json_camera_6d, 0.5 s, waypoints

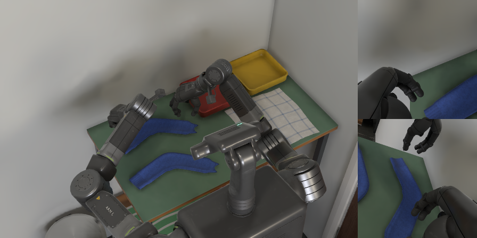R 25 -22 1983, 0 65 76, -100 -7 6, 35, tips 15 22 124, 23 71 125, 6 72 125, -10 40 66, -22 39 60. L -180 30 1936, 0 65 76, 74 51 -43, 34, tips 15 -22 124, 24 -71 125, 6 -71 125, -10 -40 66, -21 -39 59. Base. Camera 1588, -1 -65 -76
{"right": {"position": [0.025, -0.022, 1.983], "rotation": [-0.094, 0.754, -0.650, -0.996, -0.070, 0.063], "gripper": 0.035, "thumb": [0.015, 0.022, 0.124], "index": [0.023, 0.071, 0.125], "middle": [0.006, 0.072, 0.125], "ring": [-0.010, 0.040, 0.066], "little": [-0.022, 0.039, 0.060]}, "left": {"position": [-0.180, 0.030, 1.936], "rotation": [0.674, -0.563, 0.478, 0.739, 0.515, -0.434], "gripper": 0.034, "thumb": [0.015, -0.022, 0.124], "index": [0.024, -0.071, 0.125], "middle": [0.006, -0.071, 0.125], "ring": [-0.010, -0.040, 0.066], "little": [-0.021, -0.039, 0.059]}, "base": [0.000, 0.000, 0.000]}

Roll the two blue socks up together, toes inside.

{"right": {"position": [0.026, 0.026, 2.047], "rotation": [-0.102, 0.757, -0.645, -0.995, -0.088, 0.054], "gripper": 0.035, "thumb": [0.015, 0.022, 0.124], "index": [0.023, 0.072, 0.125], "middle": [0.006, 0.072, 0.125], "ring": [-0.010, 0.040, 0.066], "little": [-0.021, 0.038, 0.059]}, "left": {"position": [-0.178, 0.079, 2.003], "rotation": [0.673, -0.561, 0.482, 0.739, 0.523, -0.424], "gripper": 0.034, "thumb": [0.015, -0.022, 0.124], "index": [0.024, -0.072, 0.125], "middle": [0.006, -0.071, 0.125], "ring": [-0.010, -0.040, 0.065], "little": [-0.021, -0.039, 0.059]}, "base": [0.000, 0.000, 0.000]}
